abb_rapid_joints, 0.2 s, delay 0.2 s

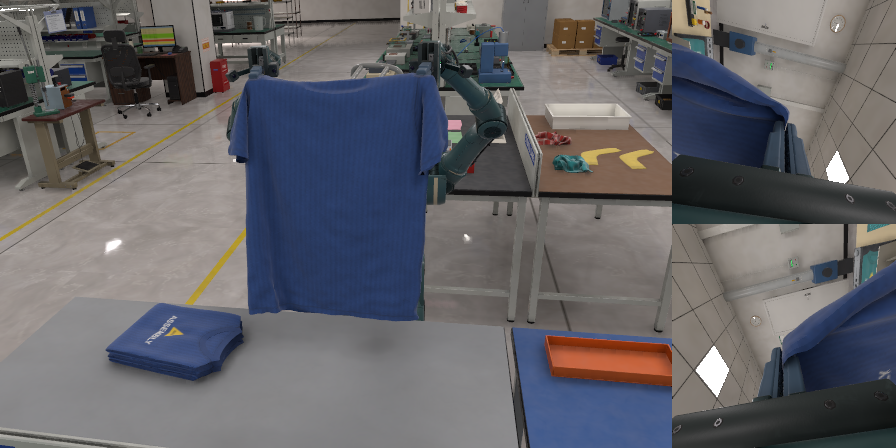R joints 140 33 -83 66 73 -60 -57, 570 -205 1644, 99 14 -3, -4 0 -100, 3. L joints 147 30 -95 65 79 -56 -53, 570 185 1647, 99 -13 -3, 3 -1 100, 2. Torso joints 445. Base. Camera 1876 243 1875, -89 -18 -41, -18 98 -4
T_ROB_R: MoveAbsJ [140.0,32.8,-82.5,66.1,72.8,-60.5,-56.8], vmax, fine, tool0;
T_ROB_R: g_MoveTo 2.5;
T_ROB_L: MoveAbsJ [146.8,30.1,-95.0,65.3,78.8,-55.7,-53.0], vmax, fine, tool0;
T_ROB_L: g_MoveTo 2.5;
Set_torso [445.1];
Set_base [0.0,0.0,0.0];

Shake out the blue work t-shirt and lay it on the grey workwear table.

T_ROB_R: MoveAbsJ [138.5,46.4,-85.8,93.4,66.1,-61.5,-40.7], vmax, fine, tool0;
T_ROB_R: g_MoveTo 0.0;
T_ROB_L: MoveAbsJ [147.7,43.0,-98.3,92.6,68.9,-56.9,-35.5], vmax, fine, tool0;
T_ROB_L: g_MoveTo 0.0;
Set_base [-0.2,0.0,0.0];
